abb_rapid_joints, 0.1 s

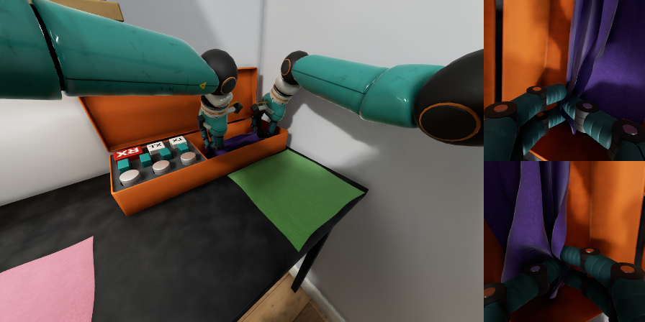R joints 59 21 -9 47 34 -66 -14, 699 -220 51, 47 19 -86, 81 31 50, 0, tips 0 -10 143, 12 3 145, -12 4 145. L joints 80 4 -69 43 -141 67 -95, 637 -46 59, 52 7 -85, -78 -36 -51, 0, tips 0 7 146, 12 -6 148, -12 -4 147. Torso joints 483. Base. Head -15 35. Camera 193 -23 295, 79 -21 -57, -26 -97 0
T_ROB_R: MoveAbsJ [58.6,20.7,-9.1,47.4,33.8,-66.0,-14.0], vmax, fine, tool0;
T_ROB_R: g_MoveTo 0.0;
T_ROB_R: Set_thumb [0.0,-9.8,142.9];
T_ROB_R: Set_index [11.5,3.2,145.4];
T_ROB_R: Set_middle [-11.5,4.1,145.0];
T_ROB_L: MoveAbsJ [80.2,4.1,-68.5,43.1,-140.6,66.9,-95.2], vmax, fine, tool0;
T_ROB_L: g_MoveTo 0.0;
T_ROB_L: Set_thumb [0.0,7.2,146.4];
T_ROB_L: Set_index [11.5,-6.4,147.5];
T_ROB_L: Set_middle [-11.5,-4.2,147.4];
Set_torso [482.5];
Set_base [0.0,0.0,0.0];
Set_head [-14.9,35.1];

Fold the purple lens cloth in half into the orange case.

T_ROB_R: MoveAbsJ [60.8,19.4,-9.1,40.5,34.1,-62.1,-16.2], vmax, fine, tool0;
T_ROB_R: Set_thumb [0.0,-0.6,138.8];
T_ROB_R: Set_index [11.5,-5.1,141.7];
T_ROB_R: Set_middle [-11.5,-3.9,141.6];
T_ROB_L: MoveAbsJ [80.0,1.8,-68.7,36.9,-140.1,63.0,-97.3], vmax, fine, tool0;
T_ROB_L: Set_thumb [0.0,-11.9,136.9];
T_ROB_L: Set_index [11.5,7.7,140.9];
T_ROB_L: Set_middle [-11.5,9.6,140.7];
Set_base [-0.1,0.1,0.0];
